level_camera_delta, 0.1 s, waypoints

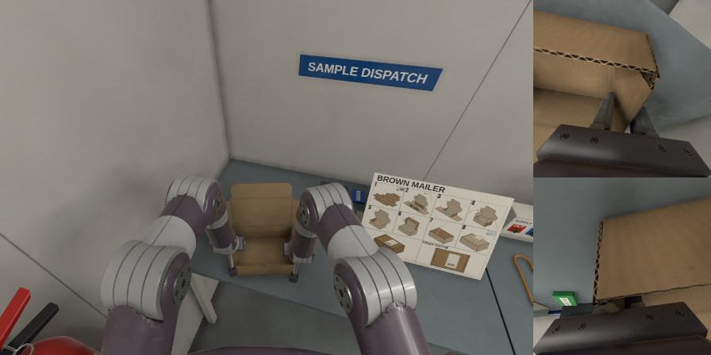R 97 847 504, -1 84 55, -100 0 -2, 13. L -120 830 501, 1 89 46, -100 2 -1, 29. Base. Camera 873, 0 69 72, 100 0 0

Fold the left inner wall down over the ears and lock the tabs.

R498510500503500499495 L493507503514499502495 B500500500
